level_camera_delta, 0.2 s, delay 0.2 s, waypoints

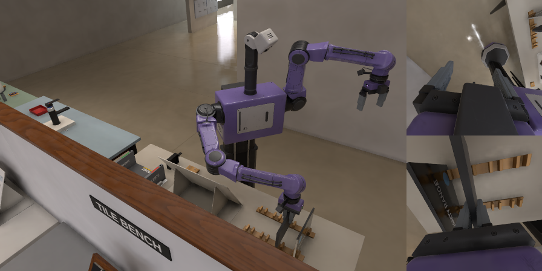R 312 1026 824, 0 100 0, -81 0 58, 16. L 724 659 1143, 0 100 0, -97 0 -24, 94. Base. Camera 1157, -4 56 83, 100 6 0

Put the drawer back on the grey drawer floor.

R450420480500479501484 L499500500500500500500 B500500501
